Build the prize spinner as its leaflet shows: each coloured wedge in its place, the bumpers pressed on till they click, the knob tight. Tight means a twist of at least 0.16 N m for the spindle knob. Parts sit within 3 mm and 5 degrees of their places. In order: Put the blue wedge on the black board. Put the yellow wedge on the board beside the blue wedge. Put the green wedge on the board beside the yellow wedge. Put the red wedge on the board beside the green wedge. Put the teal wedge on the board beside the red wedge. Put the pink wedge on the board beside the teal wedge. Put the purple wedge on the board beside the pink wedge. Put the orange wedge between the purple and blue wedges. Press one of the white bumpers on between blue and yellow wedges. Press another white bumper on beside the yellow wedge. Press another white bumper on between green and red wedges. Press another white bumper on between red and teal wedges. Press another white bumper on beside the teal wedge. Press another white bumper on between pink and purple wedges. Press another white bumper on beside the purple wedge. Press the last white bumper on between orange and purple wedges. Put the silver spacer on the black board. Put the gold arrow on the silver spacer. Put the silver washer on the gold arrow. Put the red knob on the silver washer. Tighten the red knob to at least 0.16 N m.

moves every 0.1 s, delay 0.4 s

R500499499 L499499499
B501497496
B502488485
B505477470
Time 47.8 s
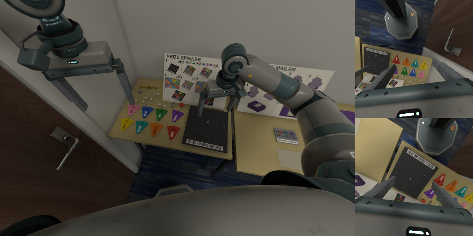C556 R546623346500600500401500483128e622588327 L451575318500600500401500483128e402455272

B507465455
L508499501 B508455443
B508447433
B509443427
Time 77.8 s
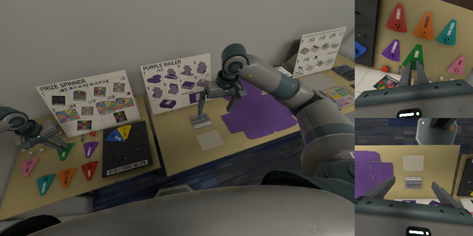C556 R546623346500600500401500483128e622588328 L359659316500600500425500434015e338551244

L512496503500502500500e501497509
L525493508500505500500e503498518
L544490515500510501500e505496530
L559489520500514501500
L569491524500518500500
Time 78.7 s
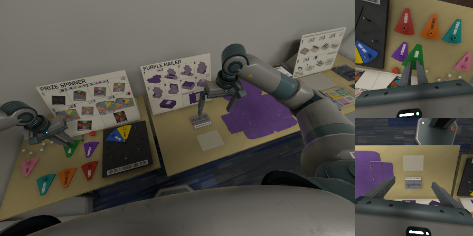C556 R546623346500600500401500483128e622588327 L371656320500600500419500442015e340550251

L577498526500525500500e536506567
L578499526500525499500e541507566
L577500526501524499500e545506564
L575501526501521499500e548505561
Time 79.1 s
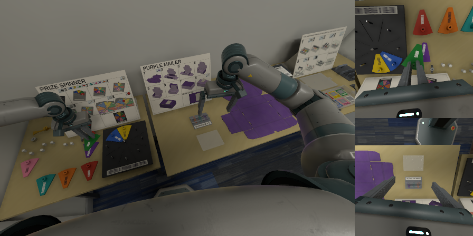C556 R546623346500600500401500483128e622588327 L398654330499600500406499467015e348552275

L571503524501518499500
L560504520501513500500
L546504515500509500500
L528503509
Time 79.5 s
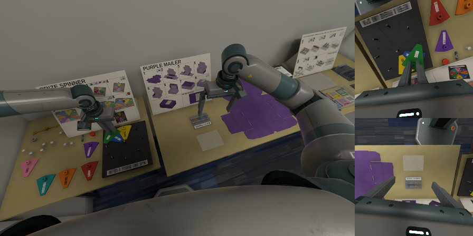C556 R546623346500600500401500483128e622588327 L419655338499600500400499491015e357553291

hold
hold
L500499499501500499500
hold
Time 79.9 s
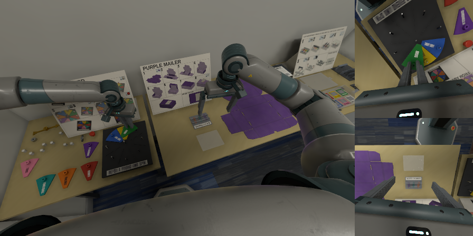C556 R546623346500600500401500483128e622588327 L441656346499600500400499509015e373556309

hold
hold
hold
hold
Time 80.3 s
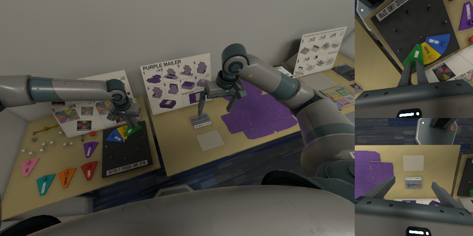C556 R546623346500600500401500483128e622588327 L443657347500600500401500510015e374556309

L499499499
hold
hold
L499499499
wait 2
L500506498
L500512498499500501500
L500516498
L500516499
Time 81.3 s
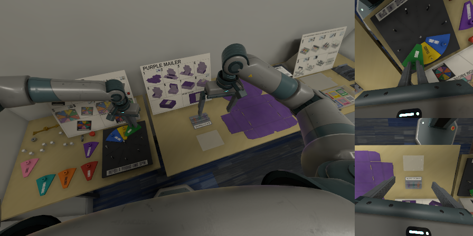C556 R546623346500600500401500483128e622588327 L443657347500600501401500510015e374556309

L500516499
L500517499501500500500
L500517499
L500517499e505510502
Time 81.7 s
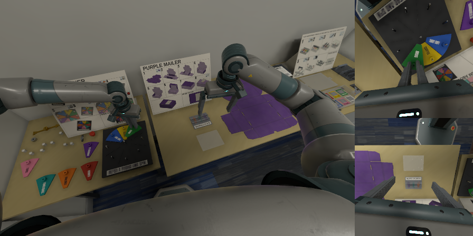C556 R546623346500600500401500483128e622588327 L443660347500600500401500510015e375558309

L500513499e505506503
hold
hold
hold
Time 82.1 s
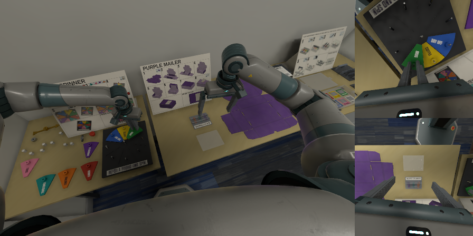C556 R546623346500600500401500483128e622588327 L443665347499600500401499510015e376562310

L500500499500500500518
hold
hold
hold
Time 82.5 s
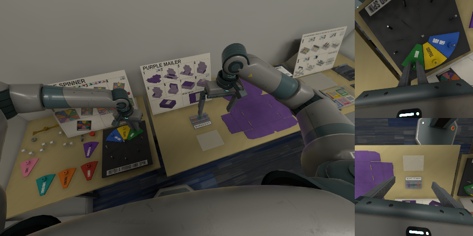C556 R546622346500600500401500483128e622588327 L443668347500600500401500510015e376563310

L500497499
L499485499
L496472496
L482462483
L467462467500499500505
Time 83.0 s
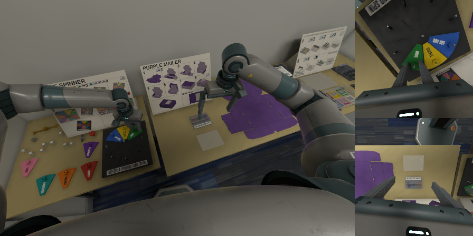C556 R546622346500600500401500483128e622588327 L443668347500600500401500510033e376563310

L451472452e451479453
L442485443500498500497e447484442
L438495438
L437499437499498500500
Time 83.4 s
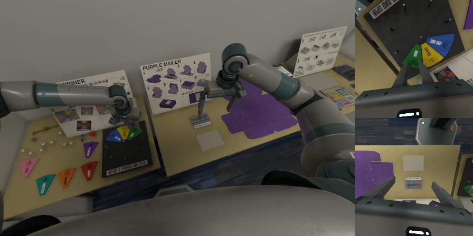C556 R546622346500600500401500483128e622588327 L441662345500600500401500510033e374559308

L437500437
L437502438
L439511440499499500500
L444519443e475500422
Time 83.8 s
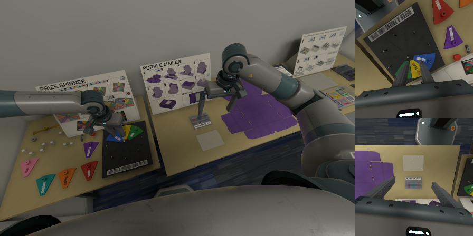C556 R546622346500600500401500483128e622588327 L425655329500600501400500509036e357553291

L455526454e485501443
L467526466
L481519481500499501500
hold
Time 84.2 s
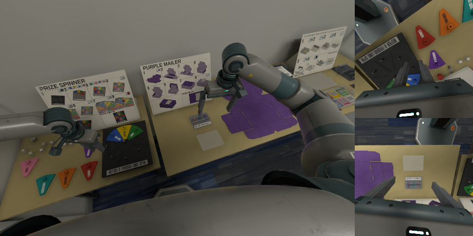C556 R546622346500600500401500483128e622588327 L402657307500600500400500507036e341552256

hold
hold
L501499499500500500500
hold
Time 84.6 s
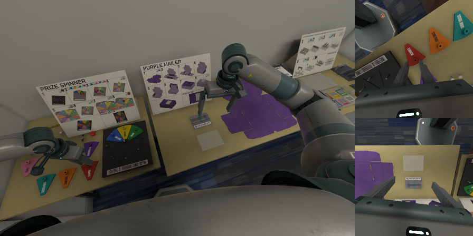C556 R546623346500600500401500483128e622588328 L391664297500600500400500507036e339553247

hold
L500509499
L500519499500500500489
L500523499
L500519500
L500511500
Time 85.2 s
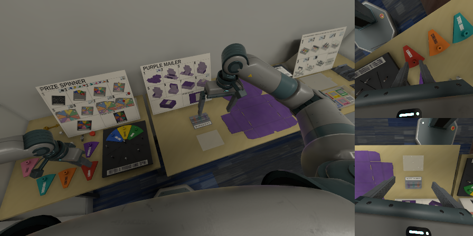C556 R546623346500600500401500483128e622588327 L391665296500600500400500506036e339553246

L500506499
hold
L501500499500500500475
hold
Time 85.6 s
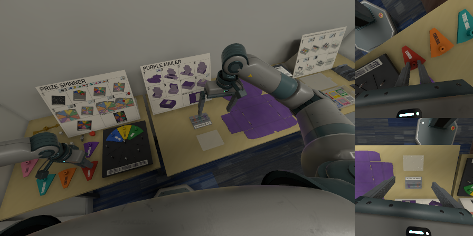C556 R546623346500600500401500483128e622588327 L391672296500600500400500506025e339556249

hold
hold
L501498499
L501484499
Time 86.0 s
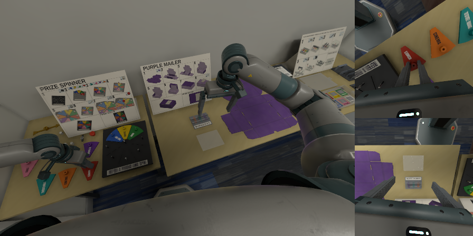C556 R546623346500600500401500483128e622588328 L390673296500600500400500506016e340557249

L502469500
L506457503
L510456503
L509468504
hold
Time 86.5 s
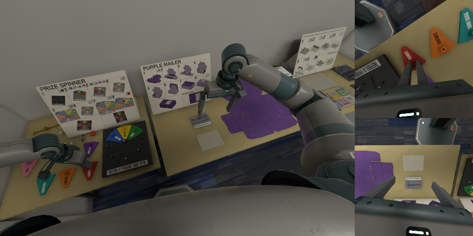C556 R546623346500600500401500483128e622588327 L391671296500600500400500506015e339555247

hold
L501498500
hold
hold
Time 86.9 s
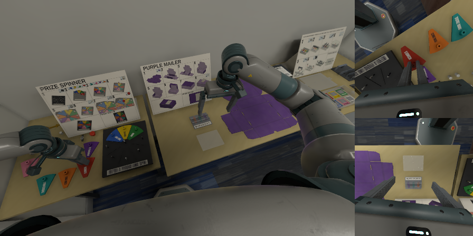C556 R546623346500600500401500483128e622588328 L393659298500600500400500506015e338552245

hold
hold
L502499499
hold
hold
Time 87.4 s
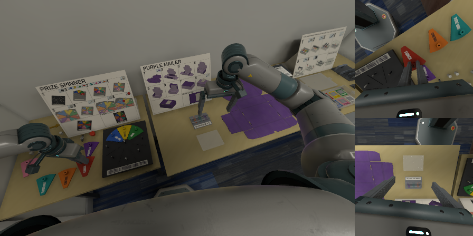C556 R546623346500600500401500483128e622588327 L393658298500600500400500506015e339552245

hold
L510496505500505500500e503498516
L522494512500513500500e506498531
L539491522500525500500e512499552
L552490529500536500500e520497570
L561491534500546500500
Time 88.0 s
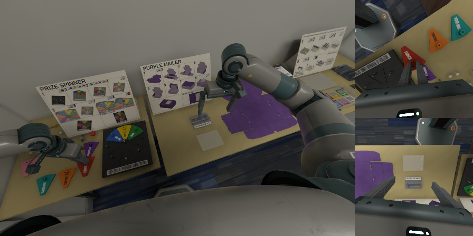C556 R546623346500600500401500483128e622588327 L393658298500600500400500506015e339552246

L564494535501552500500
L563496534501555500500
L562498534501555499500
L562499534500555499500e549494573
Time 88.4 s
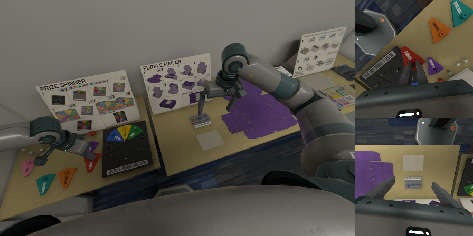C556 R546622346500600500401500483128e622588328 L403656304500600500404500528015e342551259

L564500535500555499500e555493571
L565501535501552499500e560493567
L563503534501547500500
L554503529501535499500
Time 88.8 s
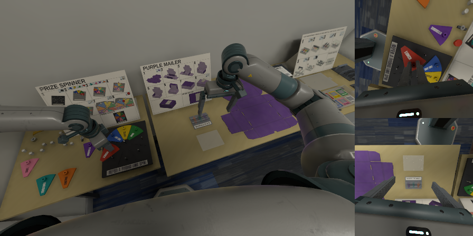C556 R546623346500600500401500483128e622588327 L426655317500600500443500582015e357550291

L541504522501522499500
L524503513501511499500
L511501506
hold
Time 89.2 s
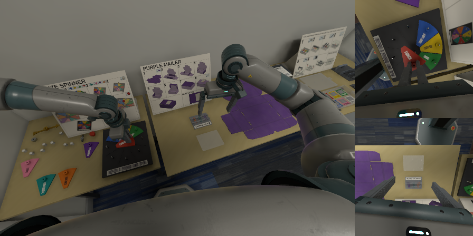C556 R546623346500600500401500483128e622588327 L444656327500600499491501600015e371549307

L500499499500500500500
hold
hold
L500499499
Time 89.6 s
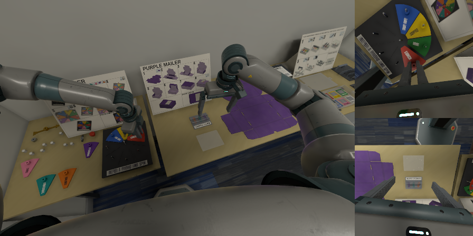C556 R546623346500600500401500483128e622588327 L454657333500600500511500599015e381550315

hold
hold
L499499499
hold
hold
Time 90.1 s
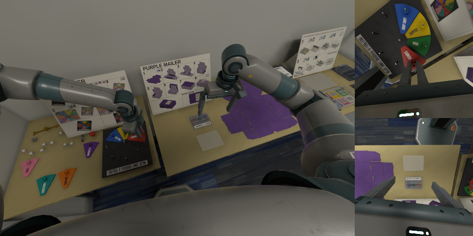C556 R546623346500600500401500483128e622588327 L454657333500600500511500599015e381550316

L498506499
L497512499500500501500
L497516498
L498516499
L500516498
L500516499
L500519499
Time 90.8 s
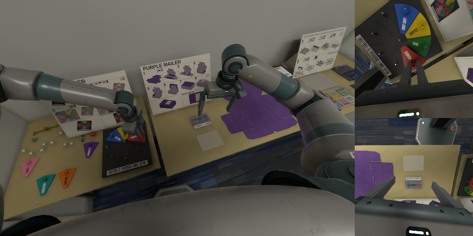C556 R546623346500600500401500483128e622588327 L454658333500600500511500599015e381551315

L500518499
L500513499
hold
hold
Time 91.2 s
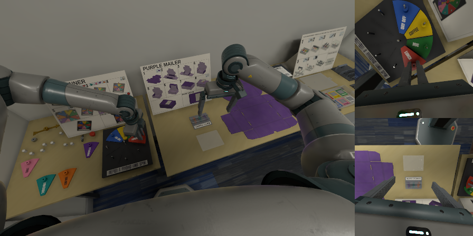C556 R546623346500600500401500483128e622588327 L454664333500600500511500599015e382555316

hold
L499499499500500500518
hold
hold
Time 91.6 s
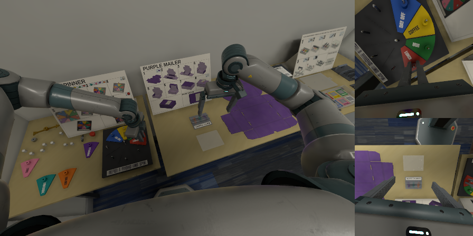C556 R546623346500600500401500483128e622588327 L454669333500600500511500599015e383558316

L500499499
L500497499
L500486499
L497474497e492480498
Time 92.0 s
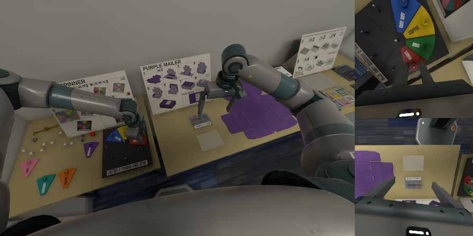C556 R546623346500600500401500483128e622588327 L454669333500600500511500599033e383558316

L481464490500496500500e479472488
L462462481500493500500
L443471472500489500500
L432483467500487499505
L426494463500485500500e440492435
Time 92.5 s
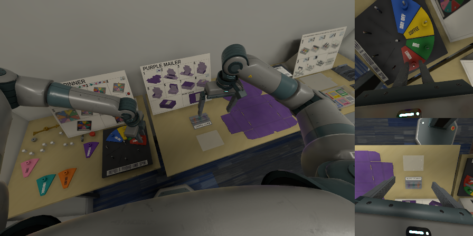C556 R546623346500600500401500483128e622588327 L454666333500600500511500599033e382556316

L424499463500483500500e440500424
L424499463500482500497e444506415
L424500462499482500500
L423499462499482501500
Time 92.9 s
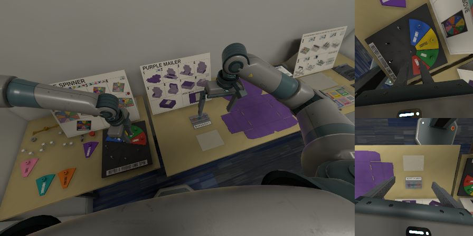C556 R546622346500600500401500483128e622588327 L439655326500600501501499600035e367547304

L424500463500481501500
L424500463500481501500e474503408
L424500463500481501500
L424499462500482501500
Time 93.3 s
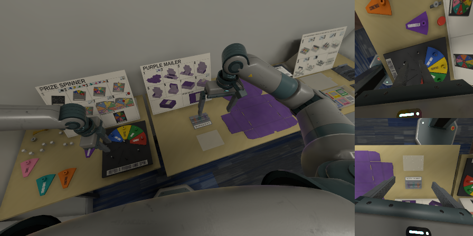C556 R546622346500600500401500483128e622588327 L414655314501600500482500598035e348548276

L424499462500482500500
L424500463500483500500
L425503464500484500500
L428511465500486501500
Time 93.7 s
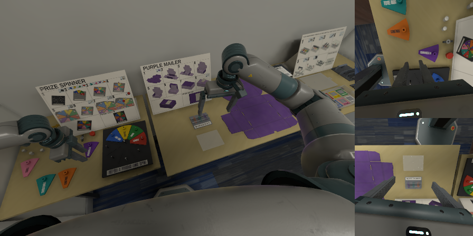C556 R546622346500600500401500483128e622588327 L389655303500600500462500592035e338549246

L433520468500487501500
L446525473500491501500
L461525480
L478517488500498501500
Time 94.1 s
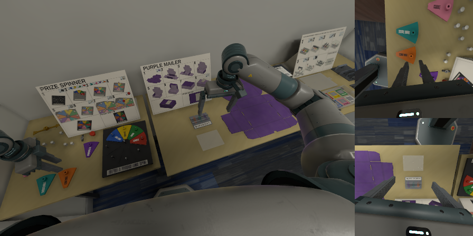C556 R546622346500600500401500483128e622588328 L364656291501600500444500583035e338549220

hold
hold
hold
hold
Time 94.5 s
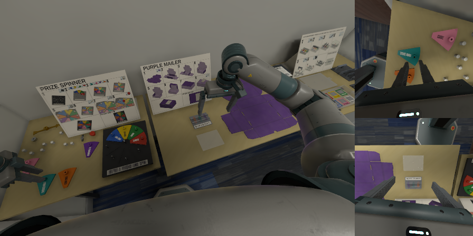C556 R546622347500600500401500483128e622588328 L345663282501600500435500576035e339548210

hold
hold
L502499500
hold
L502498500
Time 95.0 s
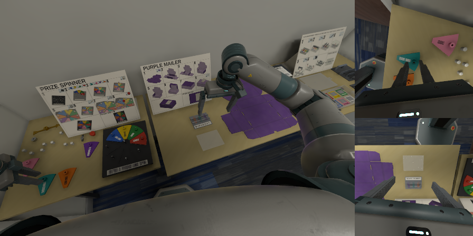C556 R546623347500600500401500483128e622588328 L342665280500600500435500576035e339549210

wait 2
L502509500
L502518500499499501489
L502523499
L501519499
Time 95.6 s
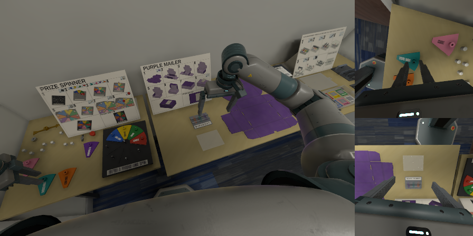C556 R546623347500600500401500483128e622588328 L343665280500600500435500576035e339549211

L501511499500500500500
L501506499
hold
L502500500501500500475
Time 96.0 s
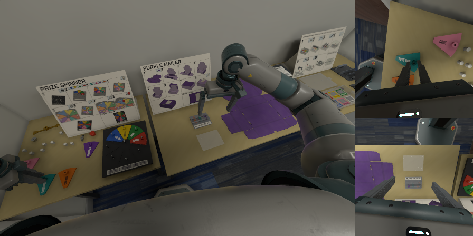C556 R546622347500600500401500483128e622588328 L343670281500600499434500575024e338549214

hold
hold
L501499499500500500500
L501497499
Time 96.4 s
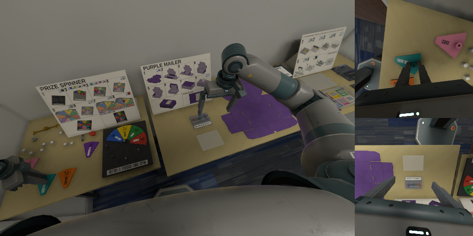C556 R546622346500600500401500483128e622588328 L343673281500600499434500575024e338550217

L501483499
L502468500
L506456501
L511456502
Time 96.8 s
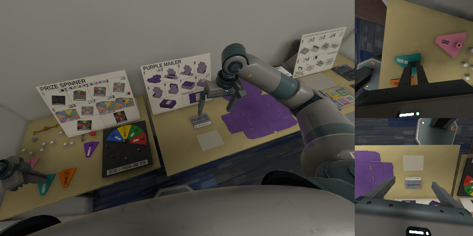C556 R546623347500600500401500483128e622588328 L343673281500600500434500575015e338550216

L510468502
hold
hold
hold
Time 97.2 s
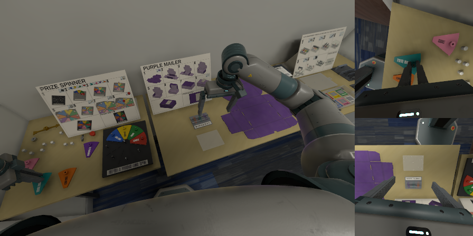C556 R546622346500600500401500483128e622588328 L344664281500600500434500575015e339548211

hold
hold
L515495503500506500500
L530492508500514500500
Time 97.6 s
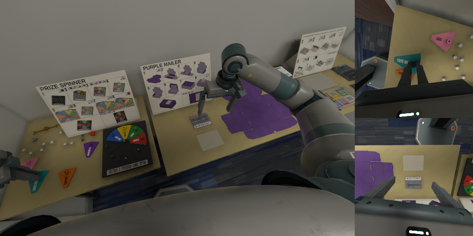C556 R546623347500600500401500483128e622588328 L346658281500600500434500575015e339548208

L552489515500526500500
L567489520500537500500
L579491524500547500500
L584495525500554499500e495506563
L585497525500558499500
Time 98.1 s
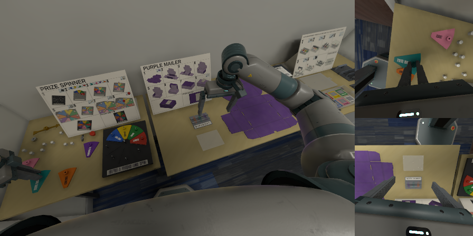C556 R546622347500600500401500483128e622588328 L349657283500600500438500579015e339548209

L583498524500561499500
L582498523500562499500
L582499523500562499500
L582499524500562499500e525507598
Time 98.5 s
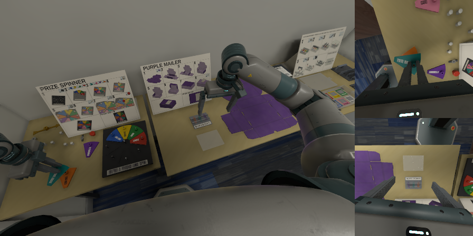C556 R546623347500600500401500483128e622588328 L376655291500600500489500599015e337550229

L583499524500562499500
L584499525500561499500
L585499524500558499500
L584500525500553499500
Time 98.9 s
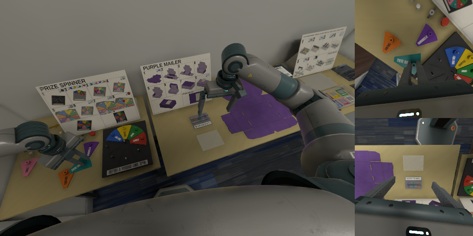C556 R546622346500600500401500483128e622588328 L399654298500600500548500587015e339552249

L581502523500546499500
L569504520501534499500e562505568
L554505515501521499500
L533503508501510499500
